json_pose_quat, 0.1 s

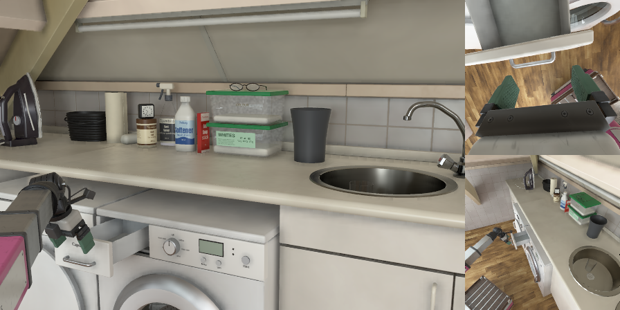R 780 -10 828, 35 -23 -91, -54 -84 1, 94. Camera -503 -307 1281, 98 -10 -17, -10 -99 0
{"arm": {"position": [0.780, -0.010, 0.828], "rotation": [0.063, 0.937, -0.277, 0.203], "gripper": 0.094}}

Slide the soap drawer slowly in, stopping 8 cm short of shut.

{"arm": {"position": [0.795, 0.003, 0.809], "rotation": [0.060, 0.938, -0.276, 0.202]}}
